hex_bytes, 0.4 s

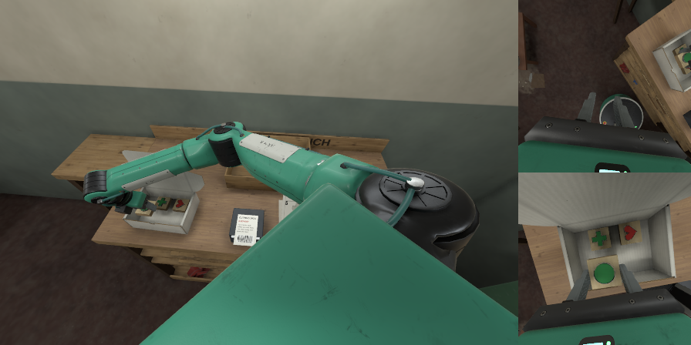R -416 635 358, 5 97 25, 99 -1 -13, 55. L -544 445 39, -13 98 16, 76 0 64, 34. Base. Head -41 50. Camera 746, 0 77 64, 100 0 0

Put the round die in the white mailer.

7FC7DC7F67FE7FB7F38E77FD80D7F9800800800B03800800800800800
